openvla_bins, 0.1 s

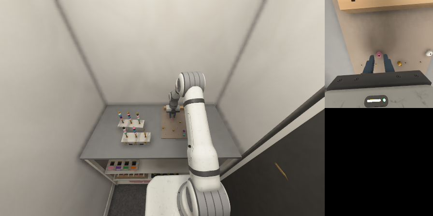R 88 75 965, 0 72 69, 100 -2 2, 25. Base. Camera 1617, 0 -72 -69

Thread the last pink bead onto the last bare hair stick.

128 132 131 128 128 128 59 128 128 128
